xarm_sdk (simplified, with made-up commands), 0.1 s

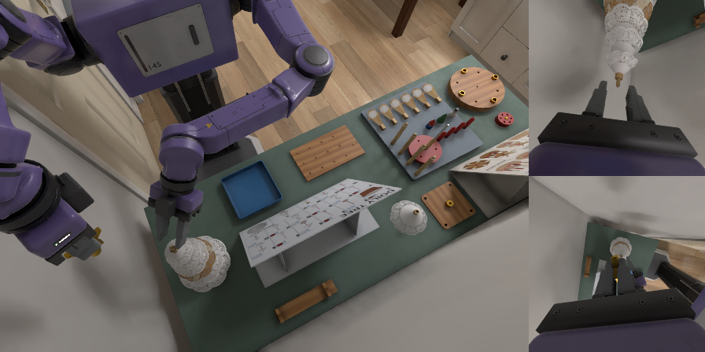R 601 -205 588, 9 -17 -98, -88 -47 0, 10. L 562 -155 350, 50 -50 -71, 71 70 0, 36. Camera 768 14 973, -38 10 -92, 39 92 -6
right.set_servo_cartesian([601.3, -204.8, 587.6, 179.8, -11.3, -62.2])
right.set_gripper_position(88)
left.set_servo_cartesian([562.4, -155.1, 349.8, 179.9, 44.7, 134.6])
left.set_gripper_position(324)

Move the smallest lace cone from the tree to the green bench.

right.set_servo_cartesian([600.8, -204.4, 587.9, 179.8, -11.3, -62.2])
right.set_gripper_position(1)
left.set_servo_cartesian([563.4, -155.9, 347.6, 179.9, 45.0, 134.7])
